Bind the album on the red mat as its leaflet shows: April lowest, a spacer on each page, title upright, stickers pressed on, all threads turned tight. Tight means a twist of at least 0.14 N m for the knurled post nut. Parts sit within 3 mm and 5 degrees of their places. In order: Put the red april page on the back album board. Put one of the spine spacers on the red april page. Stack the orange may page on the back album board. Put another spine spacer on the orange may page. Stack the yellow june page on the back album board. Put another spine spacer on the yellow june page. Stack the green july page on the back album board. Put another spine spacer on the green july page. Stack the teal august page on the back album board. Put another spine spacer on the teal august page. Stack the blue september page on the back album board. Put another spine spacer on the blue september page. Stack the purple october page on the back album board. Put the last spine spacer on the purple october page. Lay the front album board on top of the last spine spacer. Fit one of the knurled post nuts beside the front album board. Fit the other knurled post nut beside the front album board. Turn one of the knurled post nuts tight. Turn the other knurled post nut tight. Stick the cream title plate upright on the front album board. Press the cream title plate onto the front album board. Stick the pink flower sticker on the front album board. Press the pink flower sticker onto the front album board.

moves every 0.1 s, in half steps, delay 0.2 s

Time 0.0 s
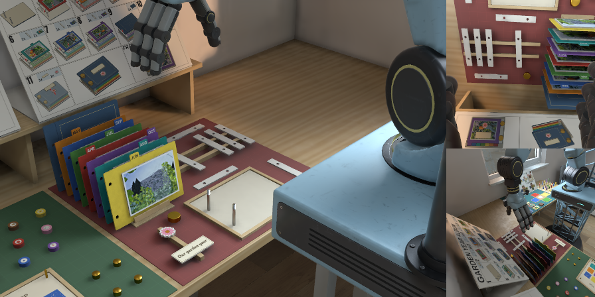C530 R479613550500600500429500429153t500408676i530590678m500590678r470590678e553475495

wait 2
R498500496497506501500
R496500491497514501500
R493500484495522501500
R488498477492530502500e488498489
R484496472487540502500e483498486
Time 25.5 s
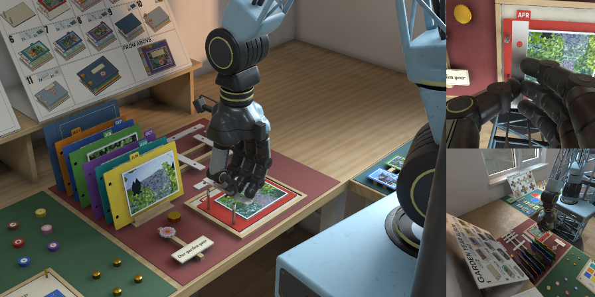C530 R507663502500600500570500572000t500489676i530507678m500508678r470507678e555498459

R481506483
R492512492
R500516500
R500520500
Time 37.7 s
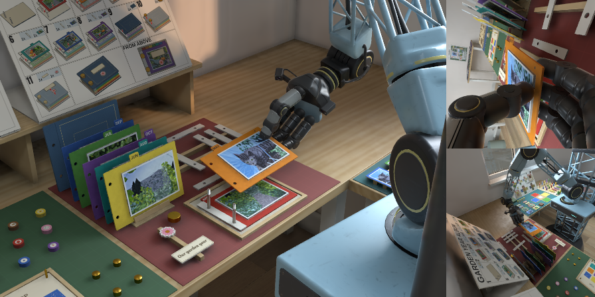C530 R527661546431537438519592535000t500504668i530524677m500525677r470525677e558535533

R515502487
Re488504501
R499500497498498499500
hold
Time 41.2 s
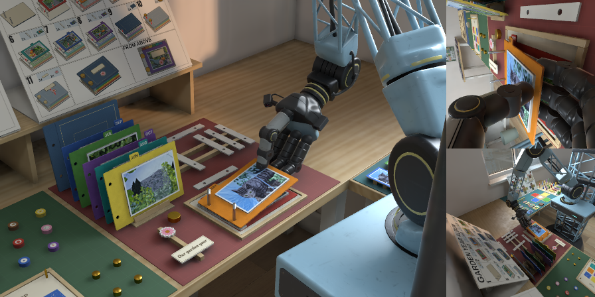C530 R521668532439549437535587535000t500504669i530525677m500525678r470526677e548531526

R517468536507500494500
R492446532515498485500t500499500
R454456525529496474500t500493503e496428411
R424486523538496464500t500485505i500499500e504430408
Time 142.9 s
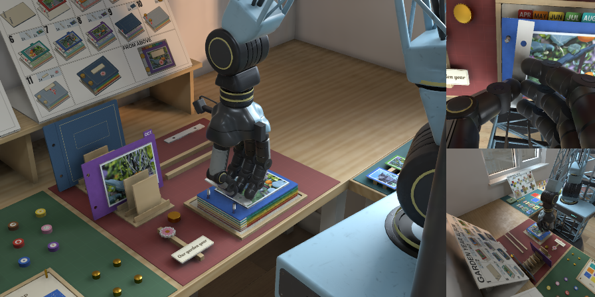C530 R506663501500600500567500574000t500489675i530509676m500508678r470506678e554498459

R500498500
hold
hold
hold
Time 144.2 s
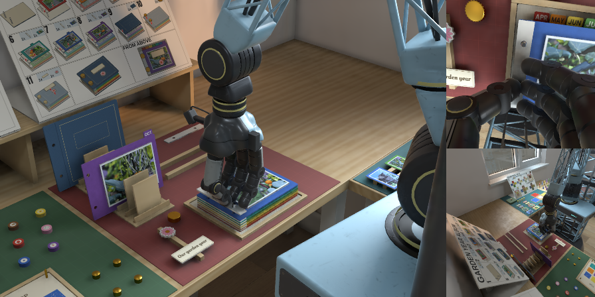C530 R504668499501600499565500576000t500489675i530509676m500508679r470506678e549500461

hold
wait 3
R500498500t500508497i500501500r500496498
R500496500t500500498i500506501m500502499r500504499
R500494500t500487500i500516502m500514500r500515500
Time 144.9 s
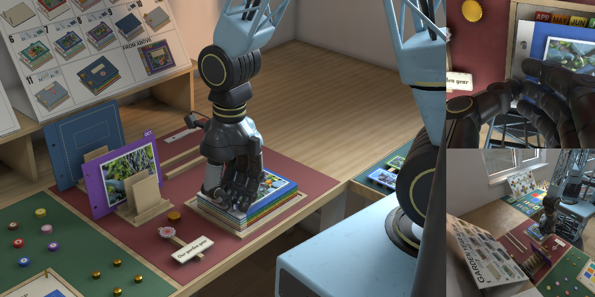C530 R504669499500600500565500576000t500489675i530509676m500508679r470506678e549500462

R500488500t500482500i500520501m500522500r500520500
R498468504500498504500t500480501i500516501m500518500r500518500
R496450509500494509500m500512500r500513500
R495456515501490518500i500504500
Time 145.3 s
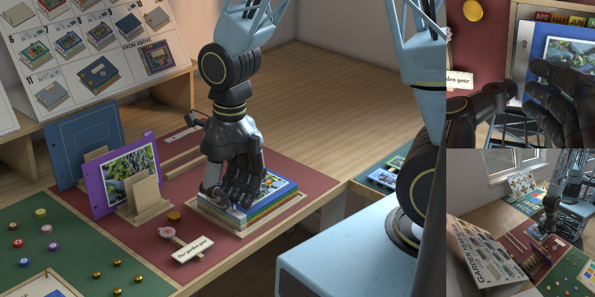C530 R504668499500600500565500576015t500481675i530521678m500519678r470517678e550500462

R493474521501488522500m500502500
R493486525500488524500r500502500
R491488525499488526500
R492490523501488527500
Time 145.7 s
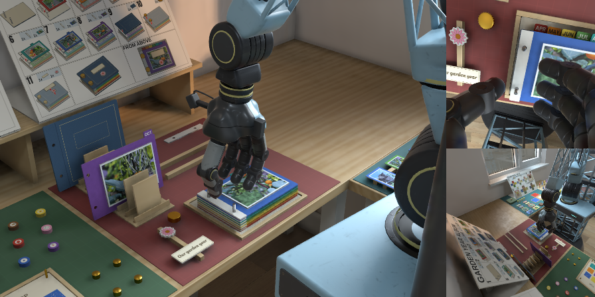C530 R502660503488599500559507581040t500468676i530530678m500530678r470530678e562497459

R492490523502488525500
R494490524501488522500
R494492524501488522500
R493494521500488524500
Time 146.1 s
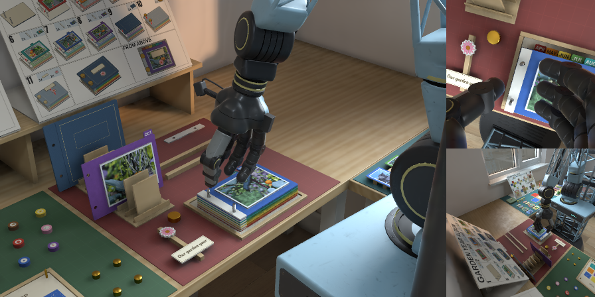C530 R500657507471596499550516585040t500467676i530530678m500530678r470531678e566496461

R491494520502488525500
R489494524501488527500
R489494526500488529500
R489494526500486529500
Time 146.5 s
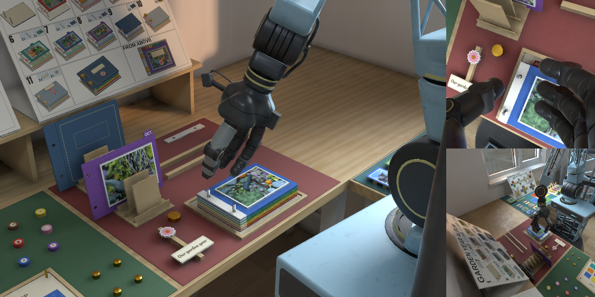C530 R498656512456590496539523589040t500467676i530530678m500530678r470531678e566497466

R486496527501484531500
R483498529502482536500
R478500534501480542500
R474504534502478545500
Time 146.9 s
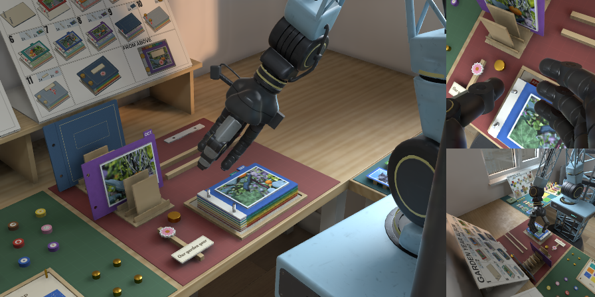C530 R494655517439579491524529593040t500467676i530530678m500530678r470531678e565500477

R472506534503478547500
R471510531501478547500
R470512528501478547500
R468516523500478544500
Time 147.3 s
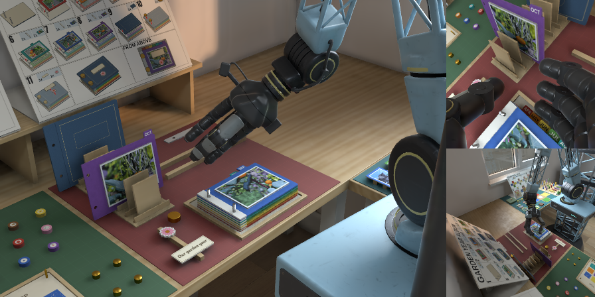C530 R488655523420557482501531595040t500467676i530530678m500530678r470531678e561509500

R466518522501478542500
R466518522500478544500e480594614
R465518524500478544500e469602604
R467518520501480542500e472600593
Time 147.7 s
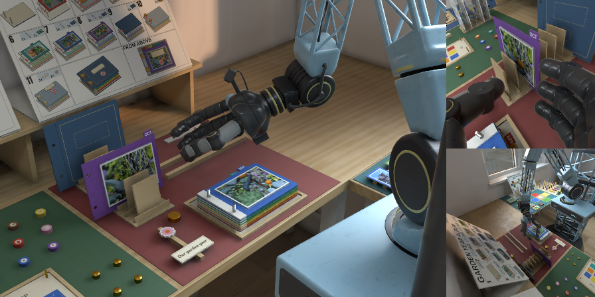C530 R482656528411536471480528594040t500467676i530530678m500530678r470531678e558521518

R469516517501482538500
R480512511499486526500
hold
hold
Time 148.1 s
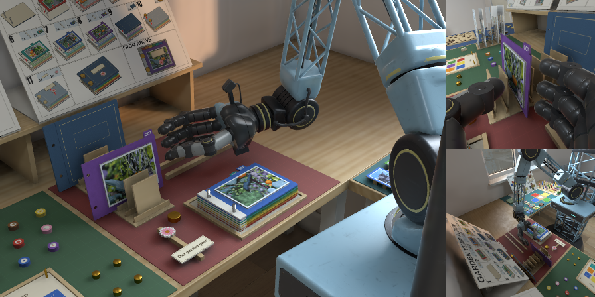C530 R475659533410508458459517590040t500467676i530530678m500530678r470531678e553543539

R501500498
hold
Rt500514500i500504500m500504500r500504500
Rt500519497
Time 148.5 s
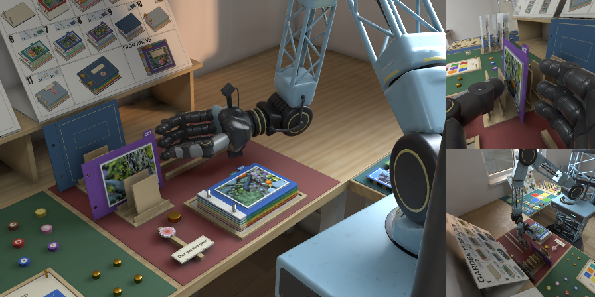C530 R475659533410505456457517589040t500467676i530530678m500530678r470531678e553544539

Rt500519497
Rt500519495
Rt500517495
Rt500513496
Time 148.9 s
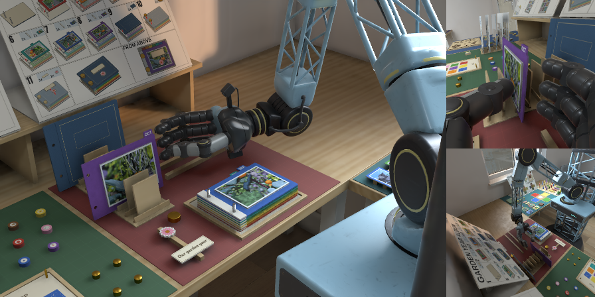C530 R474659533410505456457517589029t500482674i530534678m500534678r470534678e553544539

hold
hold
hold
hold
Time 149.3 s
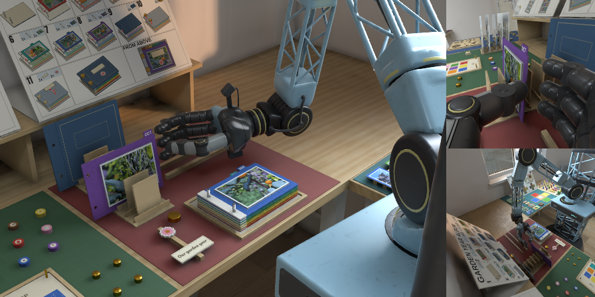C530 R474659533410505456457517589013t500499670i530534678m500534678r470534678e553544539

R488500488500502500500
R476500476
R469500467500502500500
R473502468500502500500
R476502474500502500500
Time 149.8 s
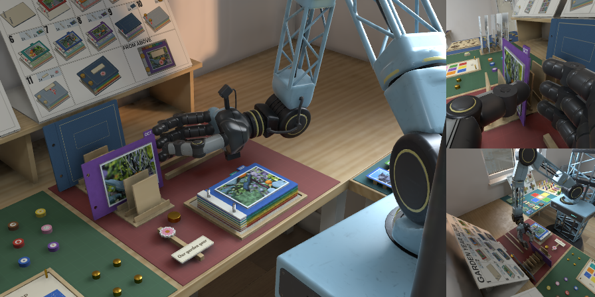C530 R472659531410505456458517589012t500499669i530534678m500534678r470535678e552544539

R479502482
R486500492
hold
hold
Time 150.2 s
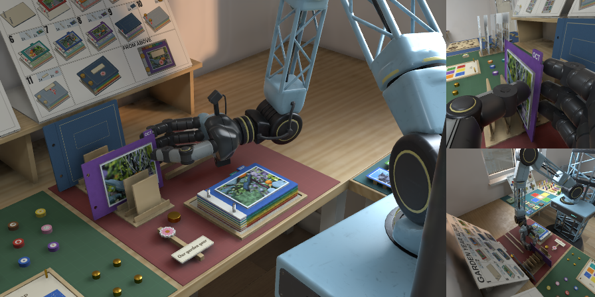C530 R467660526410505458459517590012t500499669i530534678m500534678r470535678e549544538

hold
Rt500508495i500494502m500494502r500494502
Ri500486497m500486497r500486497
Rt500507495i500486496m500486496r500486496
Ri500486496m500486496r500486496
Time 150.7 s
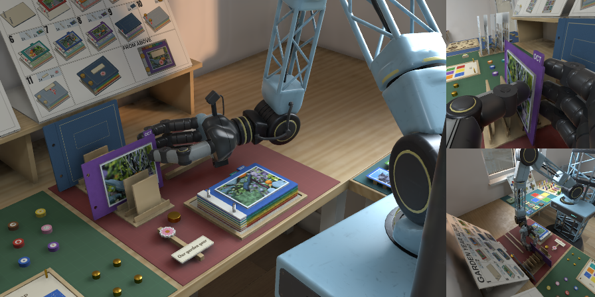C530 R466660525410505457459517590007t500502668i530532679m500532679r470532679e549544538

Ri500486495m500486495r500486495
Rt500505498i500486495
Rt500508498m500487495r500487495
Rt500511498
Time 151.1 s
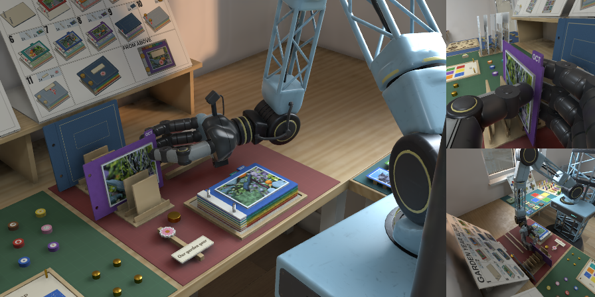C530 R466660525410505458459517590000t500502666i530523676m500523677r470524677e549544538

hold
Rt500512497
hold
hold
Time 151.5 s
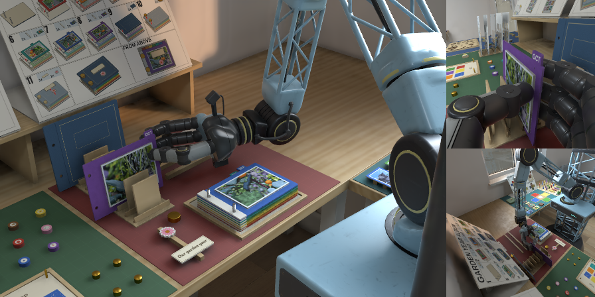C530 R466660525410505457459517590000t500505668i530525677m500525677r470525677e549544538

R512480512
R527462527
R553466552e535476491
R572486574e540496509
R585498586e545512522
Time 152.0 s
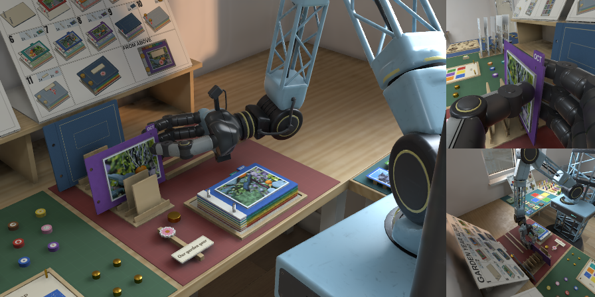C530 R469656528410506457459517590000t500505668i530525677m500525677r470526677e552541536

R586500586e546516525
R585500584e531518523
R586498582498500499500e512518516
R585492564488502488500e506500501
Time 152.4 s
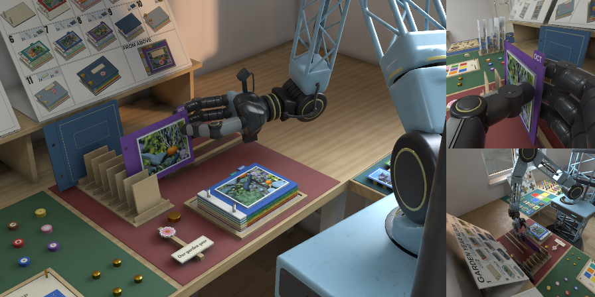C530 R487654546410506458459517590000t500505668i530525677m500525678r470526677e561542540

R579486539476502474500e509478484
R564478504466502463500e518452464
R545476476461504454500e510438448
R536478459458504451500
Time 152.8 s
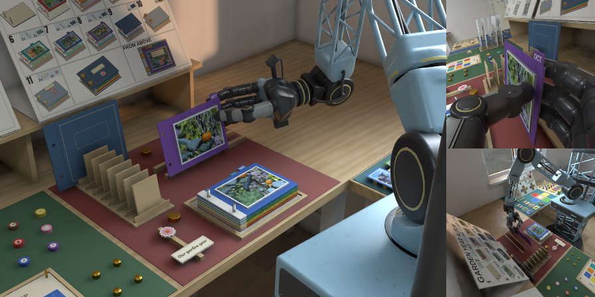C530 R503653557410512458463531588000t500505668i530525677m500525678r470526677e564538537

R530482457458504451500
R532490457457502450500
R530498457457502448500
R530506457457502448500
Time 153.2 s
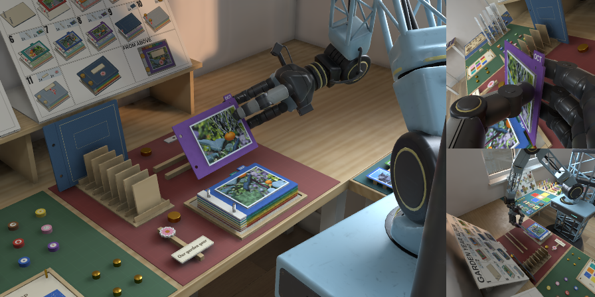C530 R510649551415527455479561577000t500505668i530525677m500526678r470526677e563529528

R530514457458502451500
R530520457458502451500
R528524458458502451500e460504491
R514532458466502459500e457512498
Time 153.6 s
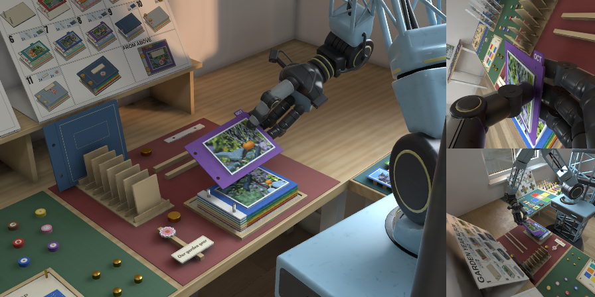C530 R518651541427541446510585552000t500505668i530525677m500526678r470526677e558523520

R502538461475500472500
R496526474487498485500
R499510488496498494500
hold
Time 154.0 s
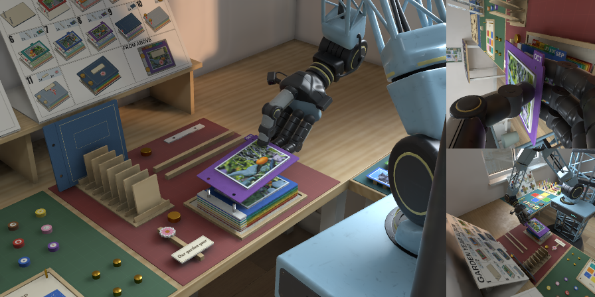C530 R521658533437546437532589532000t500505668i530525677m500526678r470526677e551526521

R500500500
hold
hold
R498500499
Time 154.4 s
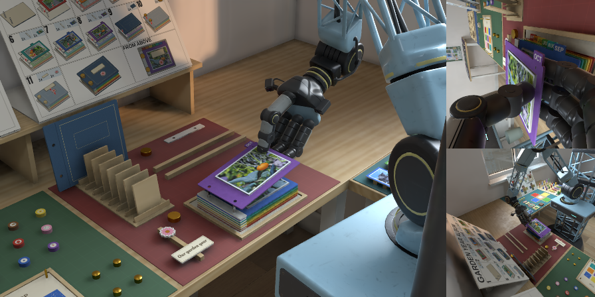C530 R521658532438546436533589532000t500505668i530525677m500526678r470526677e551526521

R496502498
R498506499
R500512500
R500518500501500498500
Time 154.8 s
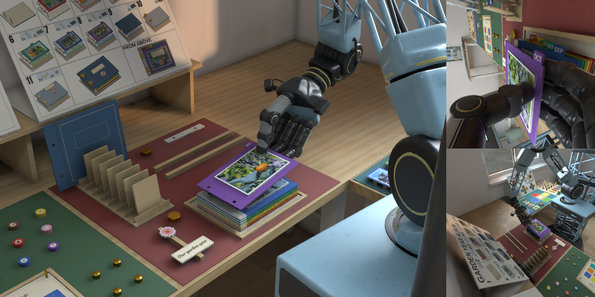C530 R520659532438547436533589533000t500505668i530525677m500526678r470526677e551526521

R498520499
R499512497503500499500
hold
hold
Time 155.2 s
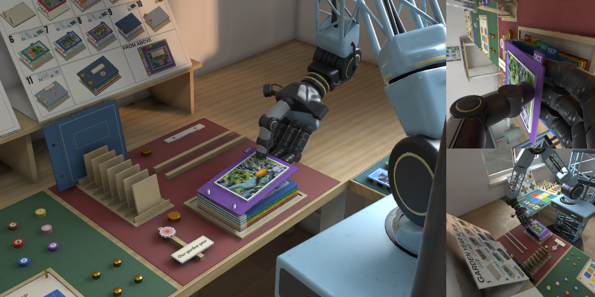C530 R520662532439547437534588533000t500505668i530525677m500526678r470526677e550528523

R500500500
hold
R503500503t500505498i500493498m500492498r500493498
R508500508t500499500i500499500m500499500r500499500
R518498519i500501500m500501500r500501500
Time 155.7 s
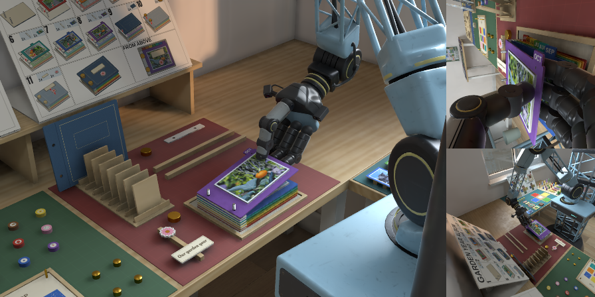C530 R520662532439548437534588534000t500505668i530526677m500526678r470526678e550527522

R529494528
R527478538504496500500t500501499i500501500m500501500r500501500
R510456542511488500500t500499500i500502500m500502500r500502500
R485456544520474500500t500493501i500505500m500505500r500505500
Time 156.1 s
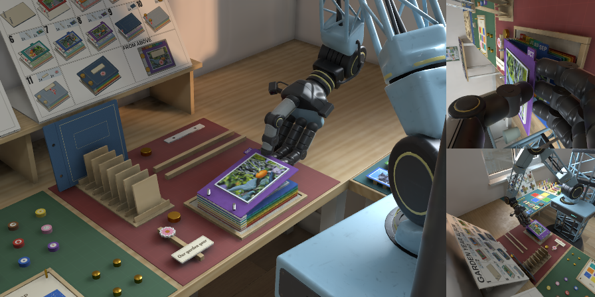C530 R525661537439548437534588534000t500503669i530527678m500527678r470527678e552528524

R462484547530462500500t500481504i500509500m500509500r500509500
R444512547538454499500t500473506i500512500m500511500r500511500
R440520548539452500500t500471505i500513500m500512500r500513500
R440518546539452500500t500473503i500513500m500512500r500513500e450504480
